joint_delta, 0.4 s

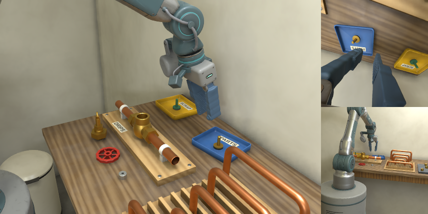R joints 9 20 100 2 43 -11, 621 -92 80, 30 -3 -96, 0 100 -3, 32. Torso joints 38. Camera 164 -662 458, 44 77 -46, 87 -49 0

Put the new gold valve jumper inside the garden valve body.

R555601331484730458500
